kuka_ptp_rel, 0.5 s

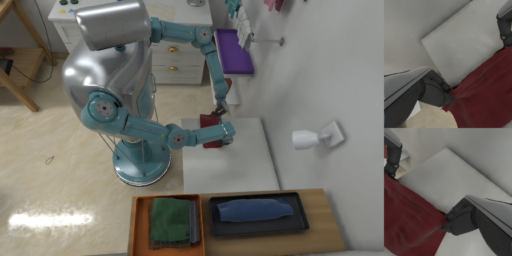R joints 60 -6 -53 33 40 -65 23, 548 -12 34, -46 3 -89, 87 21 -44, 0, tips 15 41 125, 20 52 126, 5 48 124. L joints 85 29 -121 77 -104 42 -103, 505 176 33, -40 -24 -88, -87 -21 45, 0, tips 16 -43 124, 21 -53 126, 5 -48 125. Torso joints 300. Base. Camera 401 -573 1079, -2 51 -86, 98 17 8

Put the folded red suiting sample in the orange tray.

R: PTP_REL {A1 0.01, A2 -0.08, A3 0.02, A4 -0.22, A5 0.00, A6 0.12, A7 -0.08}
R: GRIP(33.5)
R: SET_thumb({thumb_x -1.0, thumb_y -25.2, thumb_z 2.9})
R: SET_index({index_x 0.7, index_y 24.0, index_z 2.0})
R: SET_middle({middle_x 0.1, middle_y 19.0, middle_z 0.7})
L: PTP_REL {A1 -0.14, A2 -0.10, A3 0.00, A4 -0.18, A5 -0.03, A6 -0.09, A7 -0.01}
L: GRIP(32.8)
L: SET_thumb({thumb_x -1.0, thumb_y 24.3, thumb_z 2.8})
L: SET_index({index_x 0.5, index_y -22.3, index_z 1.9})
L: SET_middle({middle_x 0.0, middle_y -20.3, middle_z 0.6})
